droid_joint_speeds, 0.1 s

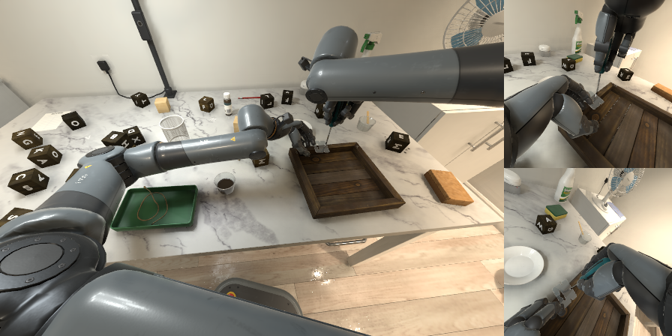R joints 111 54 -99 104 82 -93 121, 616 -132 138, 0 -1 -100, 61 -79 1, 1, tips 25 36 123, 25 62 126, 6 45 119, -14 43 56. L joints 52 49 -57 116 51 -40 83, 561 -73 66, -14 -71 -69, -98 22 -3, 34, tips 17 -22 124, 26 -72 125, 6 -72 124, -15 -73 121. Torso joints 438. Base. Head 13 50. Camera 123 17 439, 63 14 -76, 22 -98 0

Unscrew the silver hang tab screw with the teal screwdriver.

[-0.11, 0.43, 0.05, 0.43, -0.38, 0.59, -0.87, 0.99, 0.000, 0.000, 0.000, 0.000, 0.000, 0.000, 0.000, 0.000, 0.000, 0.000, 0.000, 0.000, 0.00, 0.00, 0.00, 0.01, -0.01, 0.00, 0.01, 0.64, 0.000, 0.000, 0.000, 0.000, 0.000, 0.000, 0.000, 0.000, 0.000, 0.000, 0.000, 0.000, 0.000, 0.000, 0.000, 0.00, 0.00, 0.00]
